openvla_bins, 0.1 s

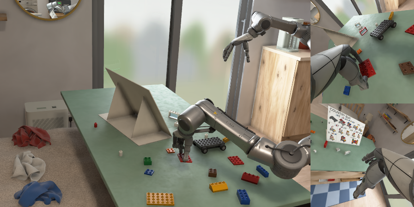R 440 -237 1919, -5 94 34, -99 -10 11, 104, tips 9 -10 133, 25 112 135, 6 113 135, -11 113 131. L 111 210 1429, -6 94 34, 18 35 -92, 33, tips 14 -18 126, 17 -85 128, 7 -48 70, -11 -46 62. Base. Camera 749, 6 -94 -34

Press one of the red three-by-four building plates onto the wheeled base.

128 128 128 128 128 128 255 128 128 128 128 128 128 128 128 128 128 128 128 139 122 142 130 125 127 43 128 127 128 128 129 128 128 128 128 128 128 128 128 128 128
